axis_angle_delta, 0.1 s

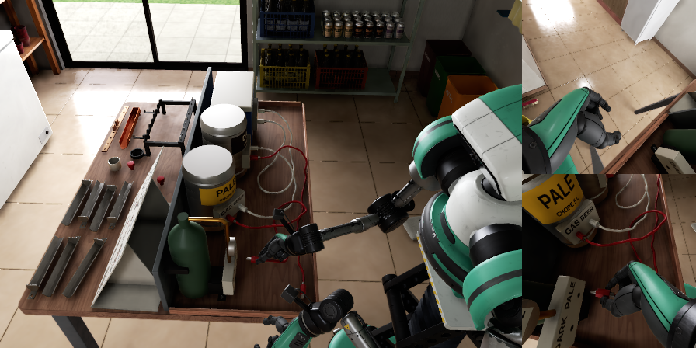R 505 -103 90, 70 24 -68, -12 -89 -43, 5, tips 15 34 124, 15 63 126, 7 45 63, -10 43 55, -22 42 50. L 487 163 163, 53 -51 -68, -33 -86 38, 28, tips 15 -17 125, 15 -76 126, 7 -44 74, -10 -40 66, -21 -39 60. Base. Camera 477 601 1080, 3 -73 -68, -100 -4 0

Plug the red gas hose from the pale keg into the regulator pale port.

right position: 0.7 -0.1 0.0; rotation: 0.36 -0.17 -0.92 0.6; gripper: 0.0; thumb: 0.2 0.8 -0.2; index: 0.2 -0.9 -0.3; middle: 0.0 0.0 0.0; ring: -0.1 -0.1 0.1; little: 0.1 -0.1 0.0
left position: 0.0 0.0 0.0; rotation: 0.59 0.79 -0.14 0.1; gripper: 2.8; thumb: 0.0 0.0 0.0; index: 0.0 0.0 0.0; middle: 0.0 0.0 0.0; little: 0.0 0.0 0.0
base: 0.0 0.0 0.0
